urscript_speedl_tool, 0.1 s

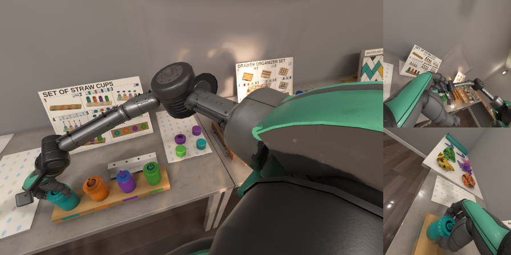R -425 496 215, 1 100 0, -100 1 -4, 50, tips 16 11 124, 21 75 126, 4 77 125, -13 71 121, -27 71 109. L -513 206 41, 99 9 13, 13 -2 -99, 82, tips 15 2 124, 21 -95 125, 4 -95 125, -12 -96 121, -28 -96 106. Base. Head -44 42. Camera 613, 1 68 73, 100 -1 0

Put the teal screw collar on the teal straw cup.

speedl(in_tool([0.000, 0.005, 0.001, 0.02, 0.00, 0.52]), a=5) # right
rq_move(161) # right
set_thumb([0.000, 0.000, 0.000]) # right
set_index([0.000, 0.000, 0.000]) # right
set_middle([0.000, 0.000, 0.000]) # right
set_ring([0.000, 0.000, 0.000]) # right
set_little([0.000, 0.000, 0.000]) # right
speedl(in_tool([0.000, 0.000, 0.000, 0.00, 0.00, 0.00]), a=5) # left
rq_move(38) # left
set_thumb([0.000, 0.000, 0.000]) # left
set_index([0.000, 0.000, 0.000]) # left
set_middle([0.000, 0.000, 0.000]) # left
set_ring([0.000, 0.000, 0.000]) # left
set_little([0.000, 0.000, 0.000]) # left
set_base([0.000, 0.000, 0.00])
set_head([0.00, 0.00])
